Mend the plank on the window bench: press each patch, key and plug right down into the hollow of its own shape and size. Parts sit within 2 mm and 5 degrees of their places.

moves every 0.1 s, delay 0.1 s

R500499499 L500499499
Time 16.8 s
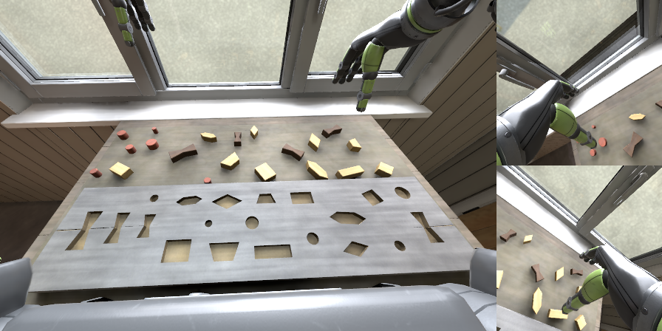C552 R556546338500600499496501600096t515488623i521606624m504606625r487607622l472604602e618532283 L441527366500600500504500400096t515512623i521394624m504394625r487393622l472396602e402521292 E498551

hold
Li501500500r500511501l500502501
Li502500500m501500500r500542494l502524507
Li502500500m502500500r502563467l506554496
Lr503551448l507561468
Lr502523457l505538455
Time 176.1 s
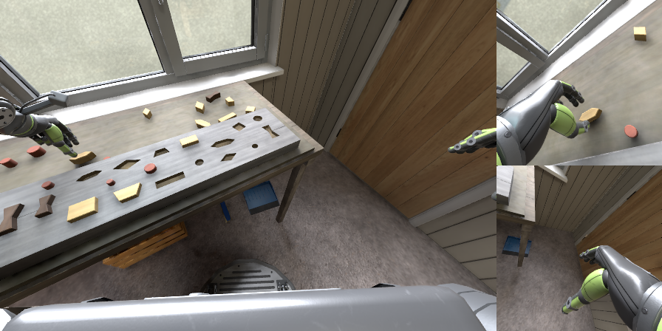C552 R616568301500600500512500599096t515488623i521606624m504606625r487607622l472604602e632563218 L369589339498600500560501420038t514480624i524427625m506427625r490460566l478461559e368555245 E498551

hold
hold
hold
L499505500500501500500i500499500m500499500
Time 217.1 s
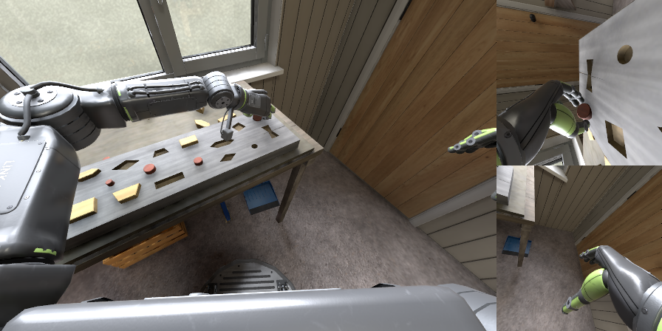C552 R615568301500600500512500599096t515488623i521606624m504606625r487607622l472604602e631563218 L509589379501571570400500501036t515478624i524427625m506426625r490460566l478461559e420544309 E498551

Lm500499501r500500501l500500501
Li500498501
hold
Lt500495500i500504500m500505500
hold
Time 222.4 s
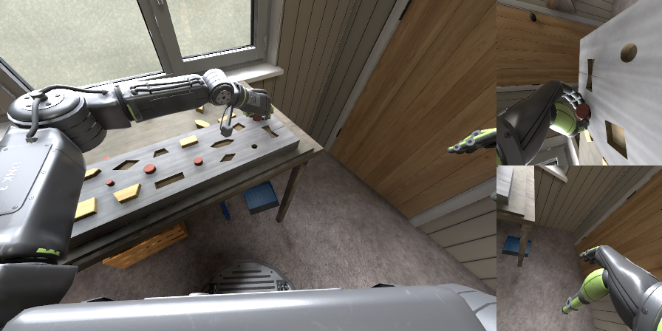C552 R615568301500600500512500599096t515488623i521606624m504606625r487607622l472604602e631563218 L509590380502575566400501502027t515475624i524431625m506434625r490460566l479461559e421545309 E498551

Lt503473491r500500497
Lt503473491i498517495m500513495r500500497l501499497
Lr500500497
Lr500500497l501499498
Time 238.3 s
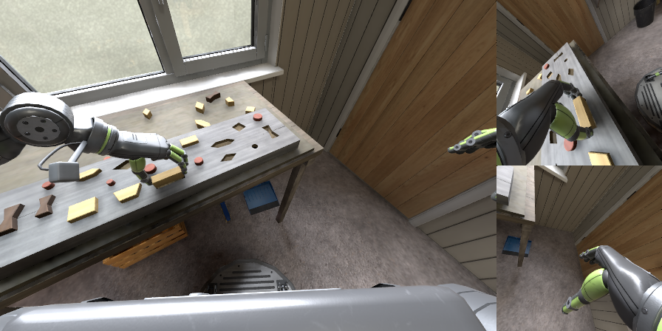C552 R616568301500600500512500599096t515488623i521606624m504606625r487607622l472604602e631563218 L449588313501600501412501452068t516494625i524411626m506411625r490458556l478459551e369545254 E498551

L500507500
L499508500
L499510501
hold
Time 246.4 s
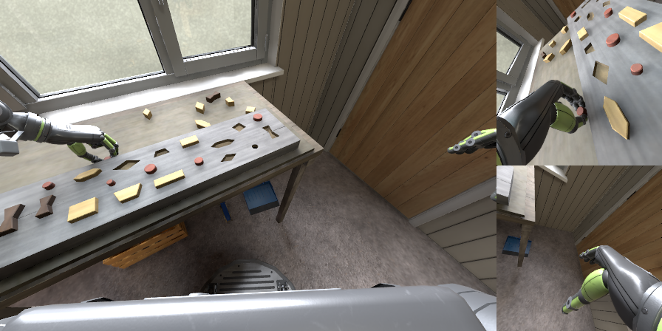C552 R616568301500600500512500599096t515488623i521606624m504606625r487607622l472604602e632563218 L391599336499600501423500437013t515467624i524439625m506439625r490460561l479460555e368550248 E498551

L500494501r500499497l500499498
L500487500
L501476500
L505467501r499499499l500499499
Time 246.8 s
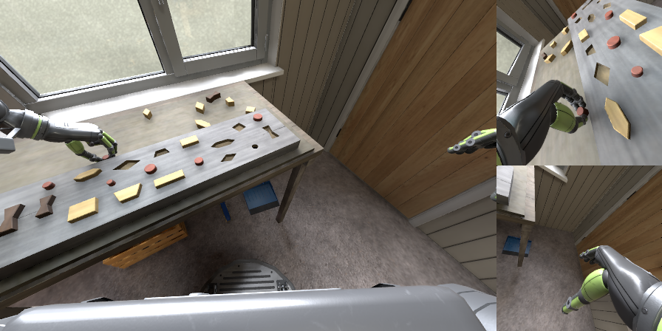C552 R616568301500600500512500599096t515488623i521606624m504606625r487607622l472604602e632563218 L391596336499600501423500437012t515467624i524440625m506439625r490459557l479460553e368550248 E498551

L518466502499502500500
L532470503499504500500e503490511
L545480505499506500500r500498499l500499499e505488516
L554490505500507500500e506489519
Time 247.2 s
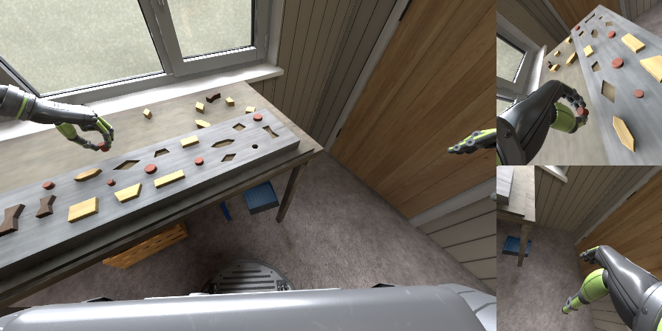C552 R616568301500600500512500599096t515488623i521606624m504606625r487607622l472604602e632563218 L398582336499600500421500439012t515467624i524440625m506439625r490458557l478459552e369547251 E498551

L559496505500507499500
L561499506500507499500
L561501506500507500500
L560500505500507500500t501490497m499505497
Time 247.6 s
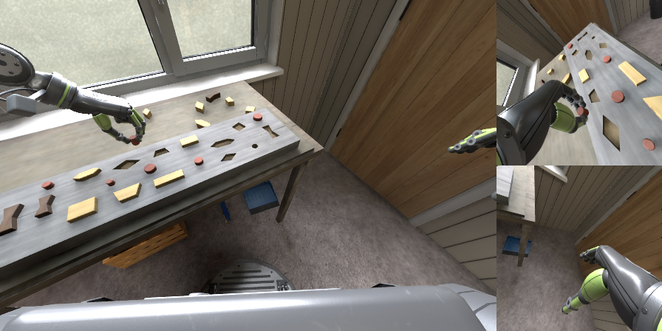C552 R616568301500600500512500599096t515488623i521606624m504606625r487607622l472604602e632563218 L424579338500600500415500448012t515467624i524440625m506439625r490457556l478458551e372542261 E498551

L560500505500507499500t501489497i499505498e518488533
L561500505500508499500i499506498e522487535
L560500505500508500500t502488496m500505498e525488535
L560501505500507500500t502487496e529491536
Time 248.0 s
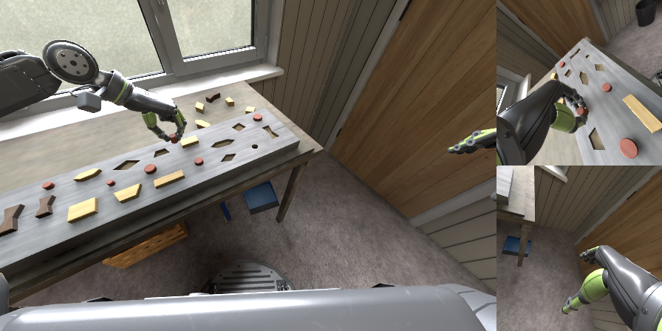C552 R616568301500600500512500599096t515488623i521606624m504606625r487607622l472604602e631563218 L451580341499600500409499458012t515467624i524440625m506439624r490457556l478458551e380538276 E498551

L560500506501507499500t501492498i499504499m500503499e533490535
L559500506501507499500
L558500505500507499500t501491497i499505498m500504498
L557501504500507499500t501492498m500504499
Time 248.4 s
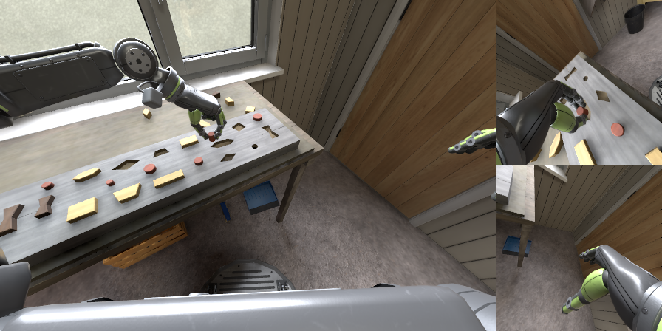C552 R616568301500600500512500599096t515488623i521606624m504606625r487607622l472604602e631563218 L478580343499600500405499468012t515467624i524440625m506439625r490457556l478458551e395533292 E498551

L552503504501507500500e540497525
L545505504501506500500t501490497e537497520
L531508502501504499500t501488497m500505498
L518510501t501490497m500504498
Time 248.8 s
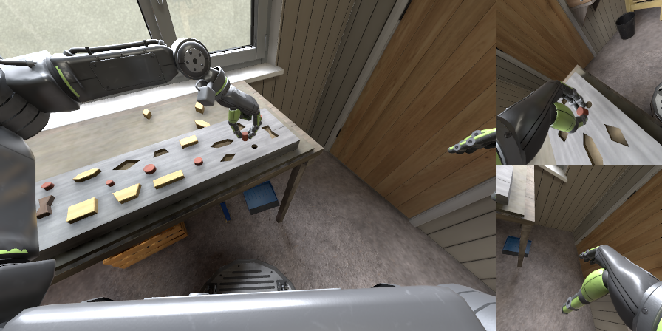C552 R616568301500600500512500599096t515488623i521606624m504606625r487607622l472604602e631563218 L501582345499600500402499478012t515467624i524440625m506439625r490457556l478458551e412533303 E498551

L507508501500501499500t501492498i499504499
L502506500
hold
hold
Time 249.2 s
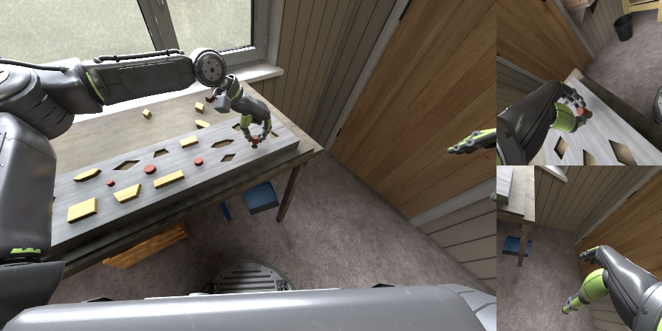C552 R615568301500600500512500599096t515488623i521606624m504606625r487607622l472604602e631563218 L506586345500600500402500481012t515467624i524439625m506439625r490457556l478458551e416535306 E498551

hold
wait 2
L498499499
hold
hold
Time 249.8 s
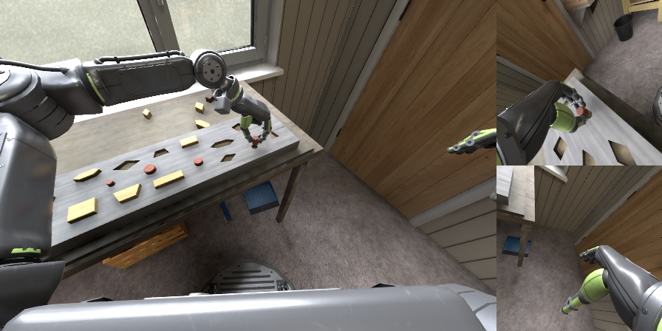C552 R615569301500600500512500599096t515488623i521606624m504606625r487607622l472604602e631563218 L506586345500600500402500480012t515467624i523439625m506439625r490457556l478458551e416535306 E498551

hold
L498502499501500499500
L498505499
L498507499500500499500
L499506499500499499500
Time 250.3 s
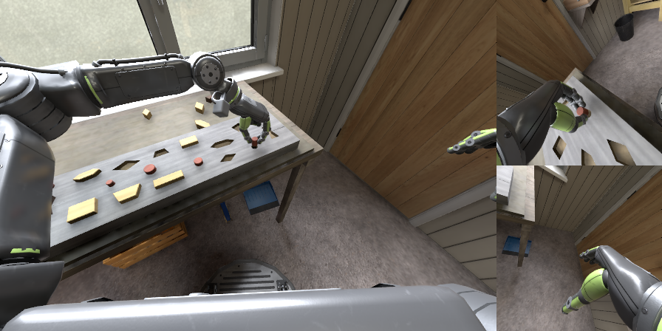C552 R615568301500600500512500599096t515488623i521606624m504606625r487607622l472604602e631563218 L506587345501600501402501480012t515467624i523439625m506439625r490457556l478458551e415536305 E498551

L499504500500492500500
L499502500500485500500e500485496
L499501499500482500500
L499500499500481500500
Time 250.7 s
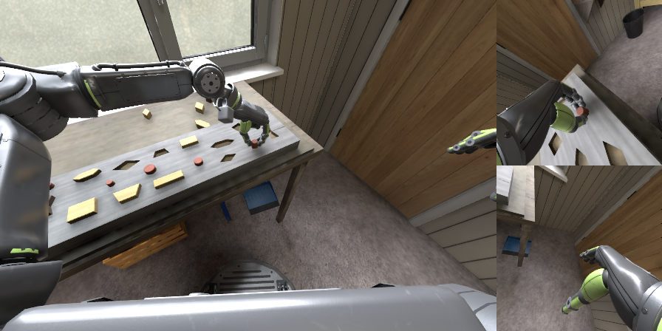C552 R616568301500600500512500599096t515488623i521606624m504606625r487607622l472604602e631563217 L506589345501600501405501469012t515467624i523439625m506439625r490457556l478458551e414534304 E498551

L499501499500481500500
L499502499500482500500e507478495
L499502499500486500500t500492497m500503499
L500501499500490500500
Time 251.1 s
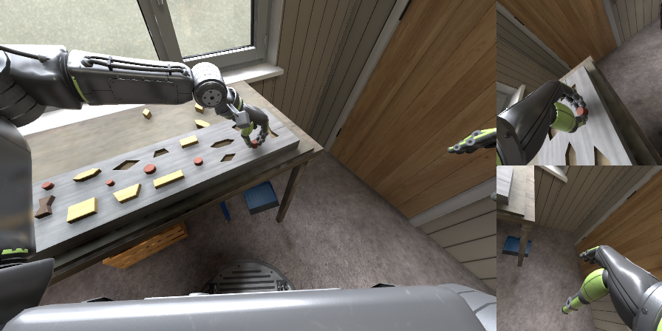C552 R615568301500600500512500599096t515488623i521606624m504606625r487607622l472604602e631563218 L506590344501600501417501444012t515467624i523439625m506439625r490457556l478458551e416525302 E498551

L499501500
Lt501491497i499505498m500504498
hold
Lt501489497i499506498m500505498
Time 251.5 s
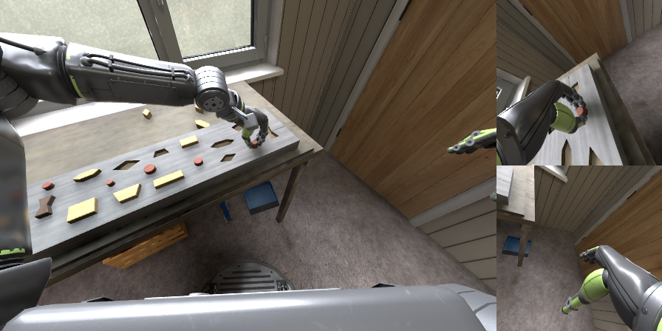C552 R615568301500600500512500599096t515488623i521606624m504606625r487607622l472604602e631563218 L506590344501600501423501437012t514466624i523440625m506438625r490457556l478458551e417522302 E498551

Lt502487496i499508498m500507498
L499501500500502500500t502483494i499509497m500508497
L499501499500505500500t502481493i498510496m500510496
L498503499500510500500t503478492i498512496m499511496
L497504499500515500500t503476490i498513495m499512494
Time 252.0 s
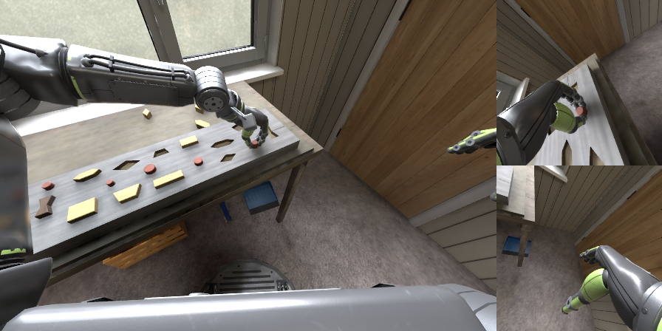C552 R615568301500600500512500599096t515488623i521606624m504606625r487607622l472604602e631563218 L506590344501600501420501440011t514465623i524440625m506439625r490457556l478458551e417523302 E498551

L497505499500518500500t504475489m499513494
L497506499500519500500i497514495
L497506499499517500500t503476490
L497507499499513500500
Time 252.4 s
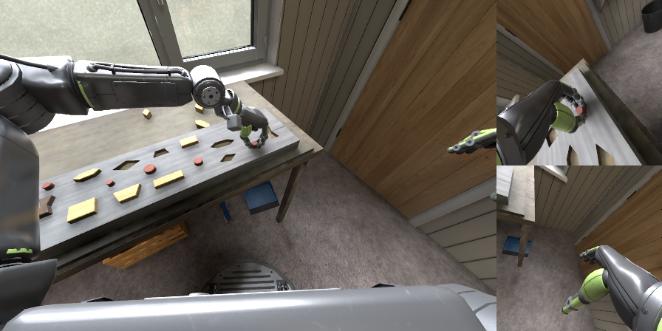C552 R615568301500600500512500599096t515488623i521606624m504606625r487607622l472604602e631563218 L505591344501600502408502461010t515464623i524440625m505439625r490457556l478458551e414531304 E498551

L497507499499508501500
hold
hold
L497505498t501482493i498511496m500510496
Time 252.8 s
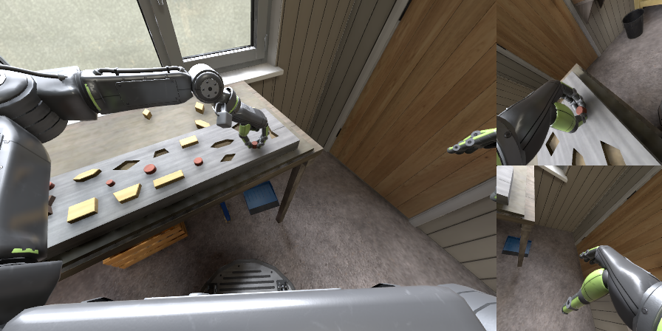C552 R615568301499600500512500599096t515488623i521606624m504606625r487607622l472604602e631563218 L505591345502600502404503473010t516464623i524439625m505439625r490457556l478458551e413536305 E498551

L497503498t500494498i499504499m500503499
L498501499t500501500i500499500m500499500
L498498499t500503500i500497500m500497500e501495499
L498491499t500504500i500496500m500496500e501492498
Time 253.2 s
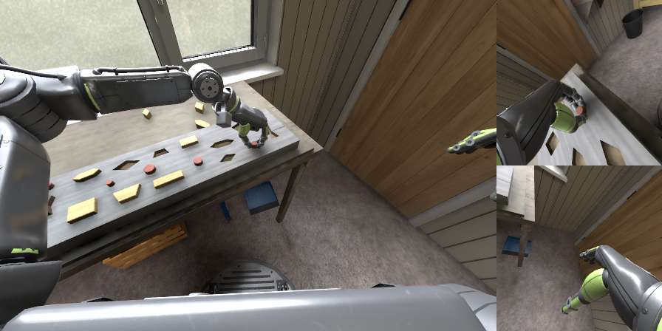C552 R615568301499600500512500599096t515488623i521606624m504606625r487607622l472604602e631563218 L505591344502600501404502473012t516465623i524438625m505438625r490457556l478458551e413536305 E498551

L500484499500500500500e501492498
L503483501501500499500e503494500
L507487503501500497500t500502501m500501500r500501502l500501501e505498502
L511494506501501496500t500503501m501500500r500500504l501502505e508502504
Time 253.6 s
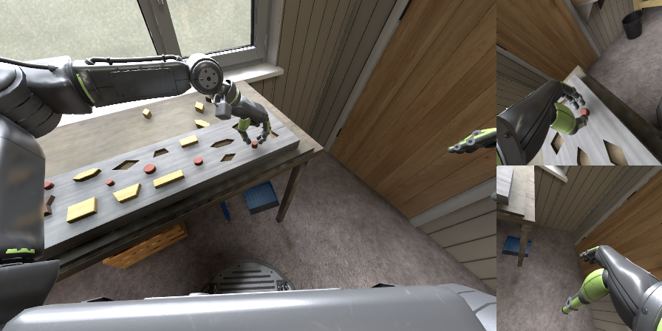C552 R615568301500600500512500599096t515488623i521606624m504606625r487607622l472604602e631563218 L506586344502600501404502473019t516469623i524434625m505434625r490457556l478458551e414533304 E498551

L513500507501501496500r500501505l500501503
L508504504t500502500r500503505l501502505
L501507501r500503504l501501504
L498508499r500502503
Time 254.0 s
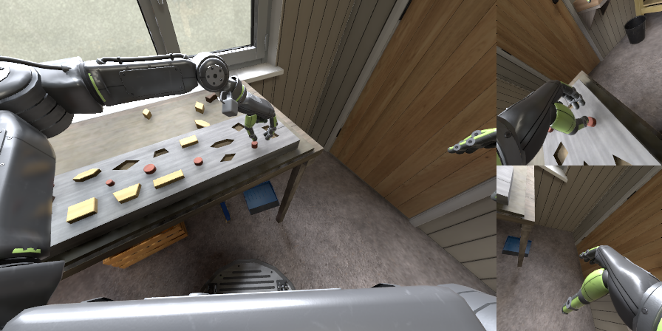C552 R615568301499600500512500599096t515488623i521606624m504606625r487607622l472604602e631563218 L511586347507600502404507474022t516471624i524434625m506434625r490459561l478460555e417534306 E498551

L497508499r500500502l500500502
L497511499t499502501r500500502l500500502
L497512499
L496516498r500499501
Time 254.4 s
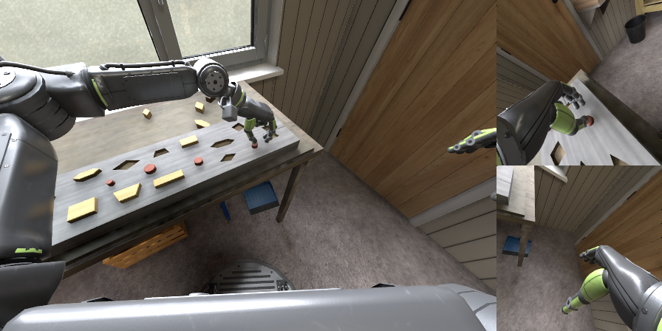C552 R615568301500600500512500599096t515488623i521606624m504606625r487607622l472604602e631563218 L510588347507600503404508474021t515470623i524434625m506434625r490460565l479461559e416536306 E498551

L495519498t500505502
L496520499
Lt501509503
Lt502511503
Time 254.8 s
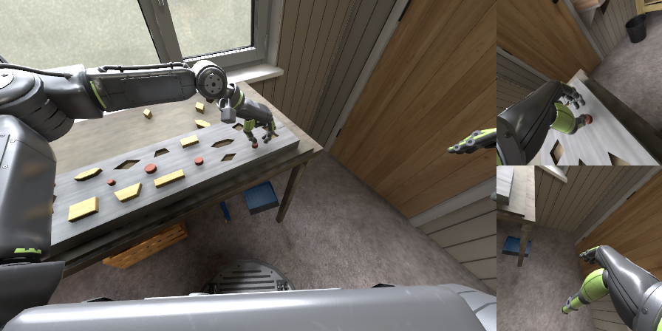C552 R616568301500600500512500599096t515488623i521606624m504606625r487607622l472604602e631563219 L510588347507600504404508474017t514466623i524434625m506434625r490460566l479461560e416536307 E498551

Lt502512503
L498517499t502519503i500494500m500494500
L497504499t502528502i500488500m500489500
L495489500t503530501e498492497
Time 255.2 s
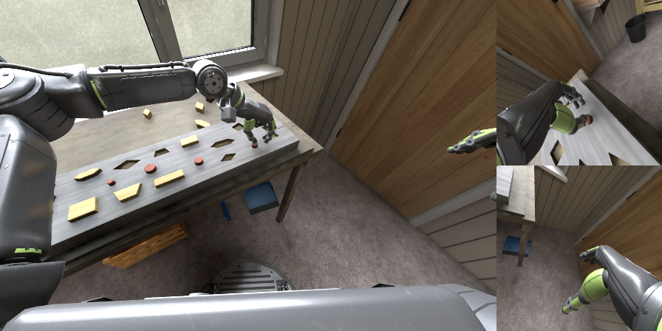C552 R616568301499600500512500599096t515488623i521606624m504606625r487607622l472604602e631563219 L510588347507600503404507474022t514468623i524431625m506431625r490459566l479461560e416536306 E498551

L486478507499495502500t502529500i500494500
L476473515498490505500t499500499
L466483522498485504500t498490500
L459492527499482502500t499487500
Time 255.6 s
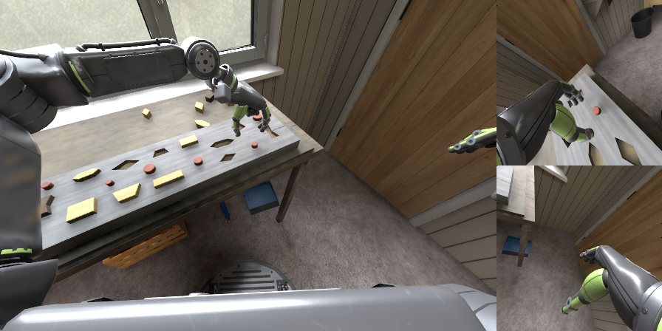C552 R615568301500600500512500599096t515488623i521606624m504606625r487607622l472604602e631563218 L502580350501600501407501464056t516494624i524423625m506423625r490459566l479461560e415530304 E498551

L454498530500481501500e483493489
L453499531500480500500t500497500
L452500531500479500500
L453501530500480500500
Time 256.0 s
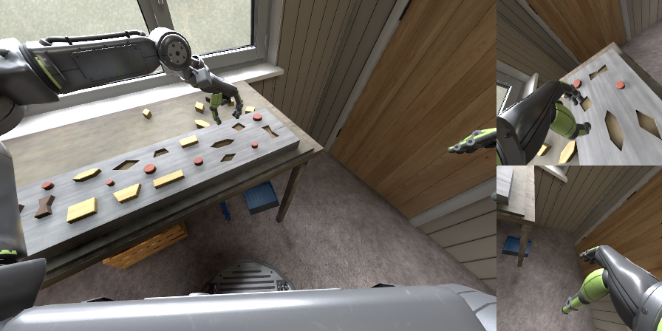C552 R616568301500600500512500599096t515488623i521606624m504606625r487607622l472604602e631563218 L482579364500600500421500438046t515484624i524423625m506423625r490459566l479461560e407528299 E498551

L456503529500481500500
L459506527501483501500e495500497
L465511522501486501500e496501498
L473515517501489500500e497505500
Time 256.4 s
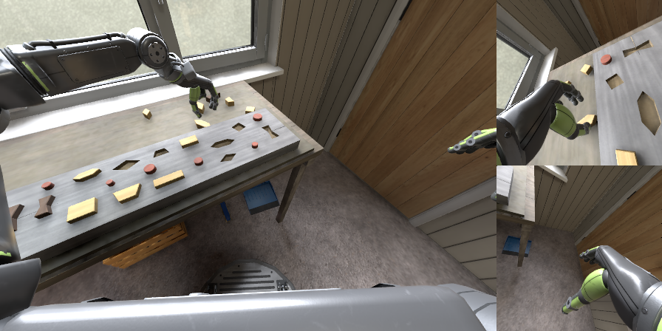C552 R616568301500600500512500599096t515488623i521606624m504606625r487607622l472604602e631563218 L463581376500600500441500419046t515484624i524423625m506423625r490459566l479461560e403529297 E498551

L484517510500493500500
L493515504500497500500
L498511500
L499506499
